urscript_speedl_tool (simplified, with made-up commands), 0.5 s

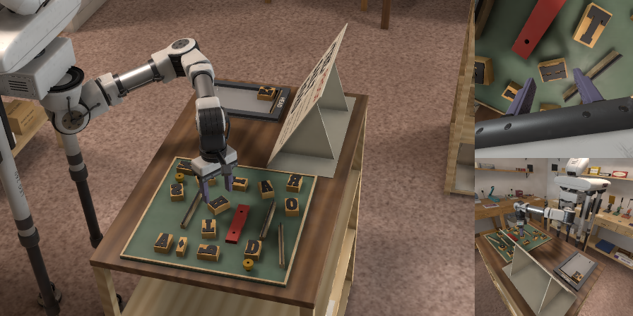R -108 1161 1352, 1 100 -1, -80 0 -60, 62. Base. Camera 1226, -3 61 79, 100 5 0

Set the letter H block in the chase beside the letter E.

speedl(in_tool([-0.002, -0.002, 0.049, 0.01, -0.01, 0.03]), a=5)
rq_move(111)
set_base([0.000, 0.000, 0.000])
